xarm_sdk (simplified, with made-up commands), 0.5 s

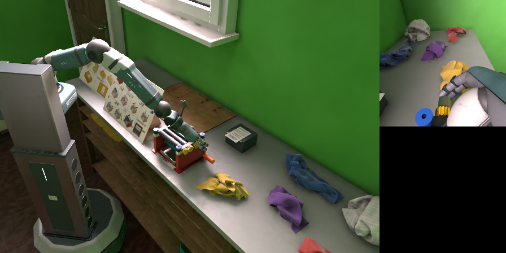R -43 -757 986, 45 -52 -73, -83 -55 -12, 60, tips 15 11 124, 21 82 125, 4 91 125. Base. Camera -1163 -818 1890, 80 8 -59, 12 -99 2
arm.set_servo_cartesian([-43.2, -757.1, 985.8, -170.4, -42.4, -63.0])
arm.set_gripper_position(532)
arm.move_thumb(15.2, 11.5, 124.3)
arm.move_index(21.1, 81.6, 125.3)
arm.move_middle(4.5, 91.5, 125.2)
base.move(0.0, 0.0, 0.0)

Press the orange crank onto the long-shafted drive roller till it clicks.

arm.set_servo_cartesian([-43.4, -756.7, 985.6, -170.4, -42.4, -63.0])
arm.set_gripper_position(324)
arm.move_thumb(20.4, 58.5, 109.4)
arm.move_index(19.8, 48.8, 117.2)
arm.move_middle(4.5, 71.8, 122.9)
